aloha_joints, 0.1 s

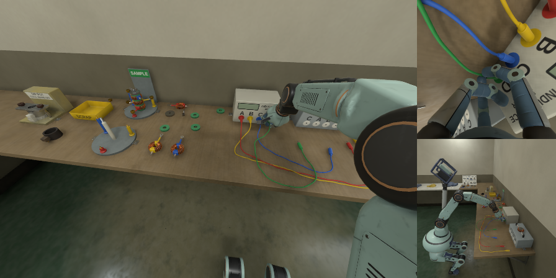R joints -1 18 81 0 36 0, 676 10 852, 51 1 -86, 86 1 51, 16, tips 0 27 101, 8 -5 139, -9 -5 138. Torso joints 34. Base. Camera 99 222 1280, 70 11 -70, 15 -99 0
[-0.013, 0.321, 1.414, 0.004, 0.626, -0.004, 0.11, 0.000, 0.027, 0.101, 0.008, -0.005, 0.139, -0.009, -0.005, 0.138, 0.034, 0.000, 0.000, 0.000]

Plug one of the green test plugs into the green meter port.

[-0.014, 0.367, 1.339, 0.003, 0.649, -0.002, 0.06, 0.000, 0.027, 0.099, 0.004, 0.003, 0.140, -0.004, 0.003, 0.139, 0.034, 0.000, 0.000, 0.000]
